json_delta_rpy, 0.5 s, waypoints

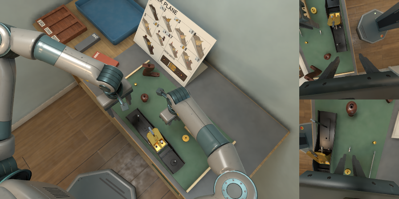R 629 -133 70, 0 0 -100, 96 -28 0, 25. L 518 69 167, 0 0 -100, -96 27 0, 80. Base. Camera 324 -221 1012, 32 23 -92, 57 -82 0

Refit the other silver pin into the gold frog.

{"right": {"position": {"x": -2.1, "y": -3.5, "z": -3.7}, "rotation": {"roll": 8.8, "pitch": 4.7, "yaw": -39.3}}}
